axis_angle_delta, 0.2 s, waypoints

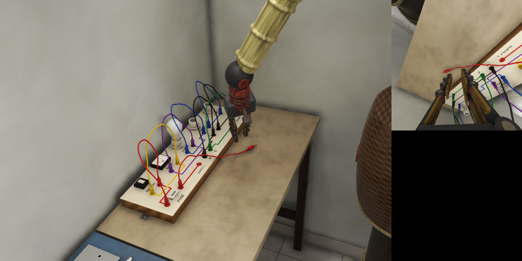R 581 -5 131, 14 -30 -94, 77 63 -9, 25. Base. Camera 145 1004 878, 43 -71 -55, -88 -46 -9

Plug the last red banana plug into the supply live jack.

position: 0.0 -3.2 -0.9; rotation: 0.24 -0.07 -0.97 23.4
base: 0.0 0.0 0.0
